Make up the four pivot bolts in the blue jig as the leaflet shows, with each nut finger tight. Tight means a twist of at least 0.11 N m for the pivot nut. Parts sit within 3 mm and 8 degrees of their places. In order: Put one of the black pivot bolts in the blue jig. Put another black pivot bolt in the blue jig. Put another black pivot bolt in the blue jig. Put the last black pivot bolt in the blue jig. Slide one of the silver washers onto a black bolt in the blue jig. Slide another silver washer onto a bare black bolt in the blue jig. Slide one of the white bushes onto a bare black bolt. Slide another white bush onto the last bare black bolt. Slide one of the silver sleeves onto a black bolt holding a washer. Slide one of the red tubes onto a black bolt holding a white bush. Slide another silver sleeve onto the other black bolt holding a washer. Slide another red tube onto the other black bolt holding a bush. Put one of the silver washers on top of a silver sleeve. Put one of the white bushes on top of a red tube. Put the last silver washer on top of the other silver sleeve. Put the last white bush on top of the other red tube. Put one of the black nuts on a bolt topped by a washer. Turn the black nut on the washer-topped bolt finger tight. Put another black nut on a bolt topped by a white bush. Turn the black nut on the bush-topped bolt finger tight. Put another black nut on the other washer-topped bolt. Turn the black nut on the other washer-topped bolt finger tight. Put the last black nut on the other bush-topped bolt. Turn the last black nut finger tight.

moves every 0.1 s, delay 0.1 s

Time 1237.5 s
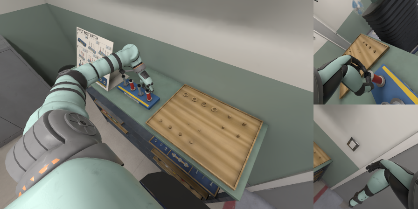C551 R627518247500600500565500576080t513490603i518589604m503590605e611518169 L483623378500600500426500568006t515475590i515449592m506462553e423571340 E540547

Li500499500m500501501
Lt500502500i500498500
Lt500502500i500497499
Lt500504500i500496500
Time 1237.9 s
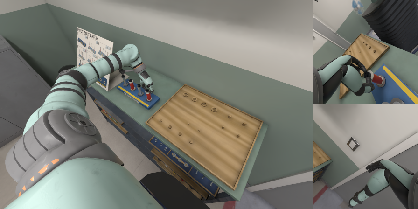C551 R627518247500600500565500576080t513490603i518589604m503590605e611518169 L483623378500600500426499568009t515477591i515447592m506463554e423571340 E540547

hold
Lt500501500i500497500m500500504
L500498499500486500500i499498500m500500505
L500498499500463500500m500500505
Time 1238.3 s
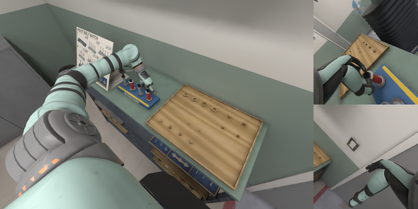C551 R627518247500600500565500576080t513490603i518589604m503590605e611518169 L483623378499600500420499561013t515479591i515443592m506463557e421570339 E540547

L498499499500450500500m500500505
L497498500501446500500
L498498500501448500500
L500498500501452499500
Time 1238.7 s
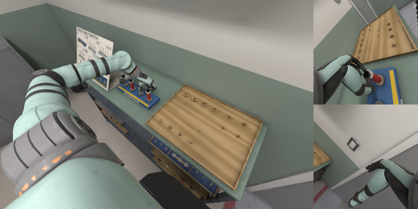C551 R627518247500600500565500576080t513490603i518589604m503590605e611518169 L483623378498600500401498486013t515479591i514443592m506463562e407561332 E540547

L500499500501454499500
L501499498500456499500e495490496
L500498497500457499500m500500501e495515494
L499498499501453499500
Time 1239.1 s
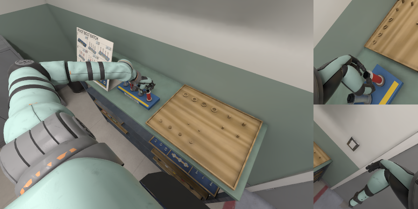C551 R627519247500600500565500576080t513490603i518589604m503590605e611518169 L483624378499600498432497427013t515479591i514443592m506463562e404557330 E540547

L498498500502449500500
L499497501502462500500
L500497500502484500500
L500498499
